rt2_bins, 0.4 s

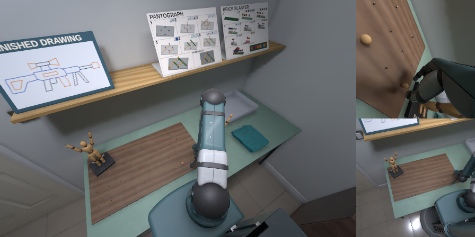R 370 -229 57, -5 -42 -91, 100 -10 -1, 19, tips 15 23 124, 15 71 125, 6 44 74. Base. Head -28 47. Camera 11 136 947, 61 -32 -73, -46 -89 0

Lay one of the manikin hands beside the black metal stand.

0 128 128 116 128 128 128 204 128 128 128 128 128 128 128 128 128 128 128 128 128 128
